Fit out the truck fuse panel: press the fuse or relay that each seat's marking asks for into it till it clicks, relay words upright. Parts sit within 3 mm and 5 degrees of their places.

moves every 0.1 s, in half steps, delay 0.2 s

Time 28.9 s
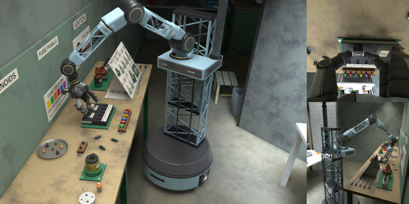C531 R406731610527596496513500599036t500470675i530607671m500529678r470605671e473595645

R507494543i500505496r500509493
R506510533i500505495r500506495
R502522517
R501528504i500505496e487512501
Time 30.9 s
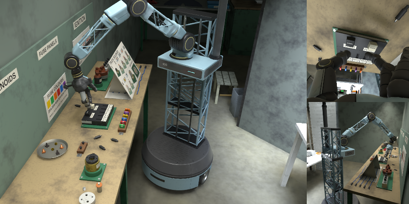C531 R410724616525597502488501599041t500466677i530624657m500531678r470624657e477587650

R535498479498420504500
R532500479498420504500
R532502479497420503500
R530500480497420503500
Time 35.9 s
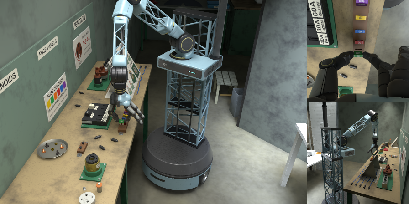C531 R459733586500600500599500488022t500477675i530618663m500522678r470617663e468582670

R439492578i500492505r500492505
R436500581i500494504r500492505
R435504582i500493504r500492505e479498566
R436504581i500495502r500492504e479502566
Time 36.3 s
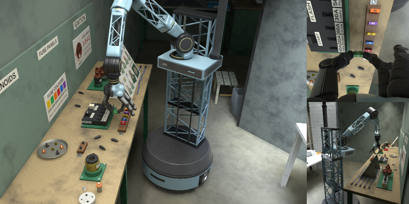C531 R450725598500600500599500488022t500477675i530608670m500522678r470607669e467577683

R438504580i500498501
R441510574i500497501
R449516563i500496502r500498501
R469522540
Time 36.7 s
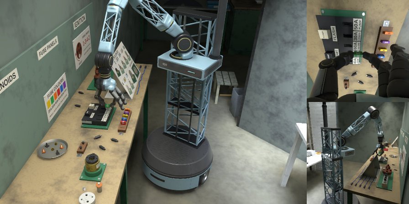C531 R435725617500600500599500488022t500477675i530600674m500522678r470597675e463577697

R487522518
R496516504
hold
R500502500
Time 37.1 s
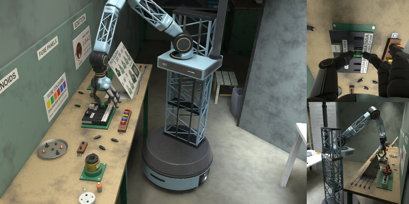C531 R428729627501600500599499488022t500477675i530597676m500522678r470595676e460579702

hold
hold
hold
hold
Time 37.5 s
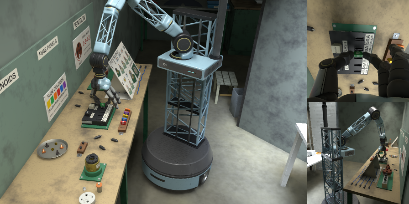C531 R427730627500600500599500488022t500477675i530596676m500522678r470595676e459579702

R503500503
R507502505
R507504505
R504506502
R500510500
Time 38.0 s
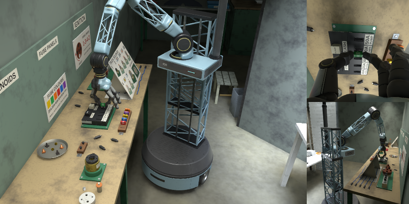C531 R428731628500600500599500488022t500477675i530596676m500522678r470595676e460579702

R500514500
R500514500
R500514500
R500512500
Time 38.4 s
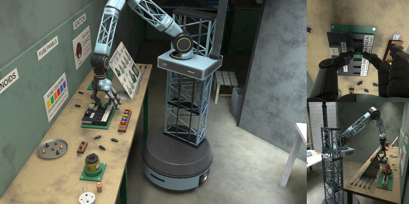C531 R428733628500600500599500488022t500477675i530596676m500522678r470595676e459580701

R500512500
R500512500
R501512501
R499510501
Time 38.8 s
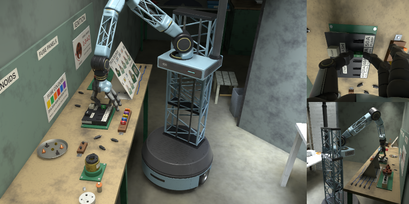C531 R428735628500600500599500488022t500477675i530596676m500522678r470595676e458581700

hold
hold
R501506501t500516494i500499500m500473489
R501504501t500506498m500490497
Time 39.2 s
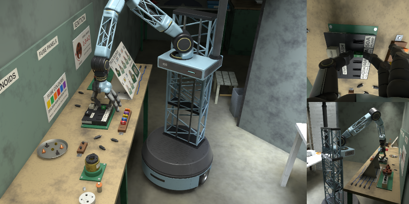C531 R428736628500600500599500488022t500477675i530596676m500522678r470595676e458582700

Rt500499500i500501500m500500501
R500502500i500501500m500501500
R500500500t500499500
R500496500m500500499
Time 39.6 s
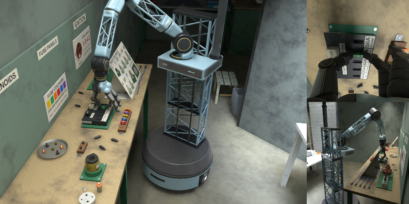C531 R428736628500600500599500488025t500475675i530597676m500524678r470595676e458582700

R500486500t500497500m500502500
R501474501t500493500i500509495m500506500r500510495
R508468500t500491500i500516491m500507500r500517491
R518470499t500494501i500516490m500505500r500520488
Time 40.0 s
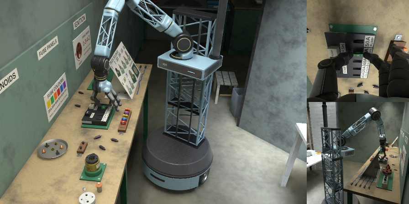C531 R428734628500600500599500488029t500473675i530597676m500526678r470595676e458581700

R533482494i500515490m500502500r500516489
R540494493i500512491r500512490
R533510494i500510492r500509493
R517520498r500506495
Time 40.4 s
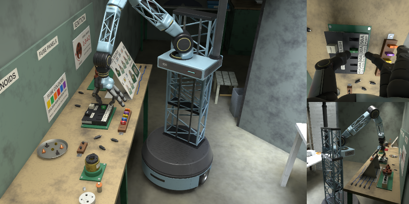C531 R432729627500600500599500488042t500467676i530614666m500532678r470615665e462576701

R506526500i500503497
R501526501i500502498
R503532500t500501500r500503497
R503534500i500503497
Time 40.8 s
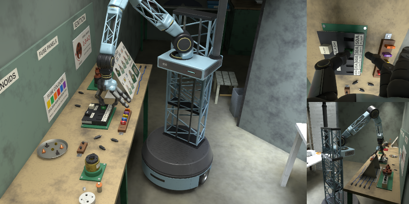C531 R436732627499600500599501488043t500465676i530623659m500532678r470622659e463576698

R503530500
hold
Ri500504496
Rt500499502
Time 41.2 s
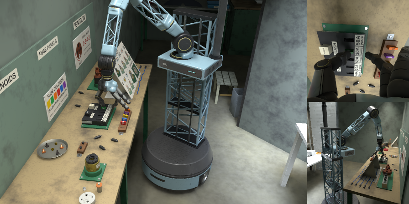C531 R436733627496600500599504487041t500467674i530622660m500532678r470622659e463576696

R504526502499498490500t500499503
R504516502
R506502500e479516528
R508484500t500499502
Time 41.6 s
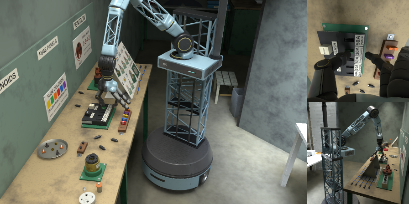C531 R436733627496600500599504488041t500467675i530622659m500532678r470622659e464575695

R517470501
R538468503t500501500
R565482502t500501499
R585498503
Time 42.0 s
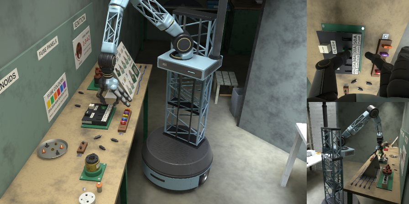C531 R438730627499600500599501488043t500466677i530622659m500532678r470622659e464574699

R593508504
R588520503
R573530503
R545540502
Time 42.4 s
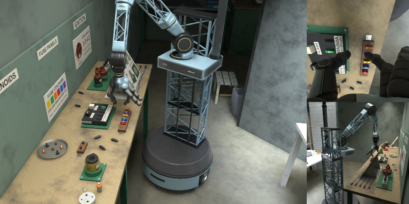C531 R457729627500600500599500488041t500467676i530622659m500532678r470622659e471568696

R520546501
R506540500
R501528499
R500514500
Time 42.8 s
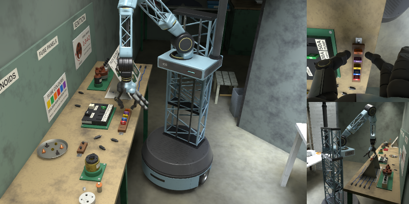C531 R465736628500600500599500488041t500467676i530622659m500532678r470622659e473569688

R500506500
hold
hold
hold
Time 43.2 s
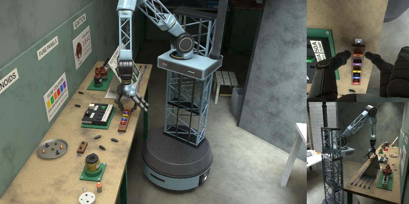C531 R465740627500600500599500488041t500467676i530622659m500532678r470622659e471571686

R500500503t500504500i500503497m500496500r500502498
Rt500508500m500493500
Rt500511500m500490500
Rt500506500i500503497m500495500r500503497
Rt500506500m500495500
R500498500t500505498i500503497m500493497r500503497
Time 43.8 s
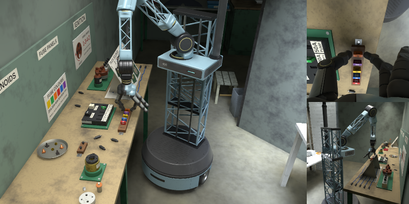C531 R465740628500600500599500488029t500473676i530621660m500525678r470621660e471571686

R500484500t500513495i500500499m500479492r500500499
R499468499t500520491i500497503m500468485r500496503
R492444494t500522490i500494505m500466484r500494505e514476539
R478432485t500522491i500494504m500465484r500494504e512476546
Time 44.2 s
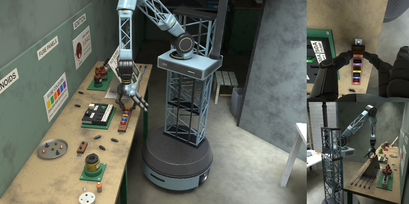C531 R465739628500600500599500488024t500476676i530619662m500523678r470620661e472570686

R452442468i500493505r500496503e497494532
R428462449r500496502e475520512
R413486436i500493504r500495503e456540494
R408498433500502500500e451550483
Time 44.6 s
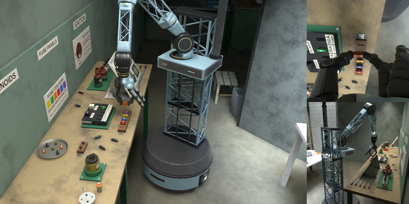C531 R460727625500600500599500488022t500477675i530612668m500523678r470611668e474566694

R406504434i500495503r500494504
R409506434i500494503r500494503
R413510439
R423516446
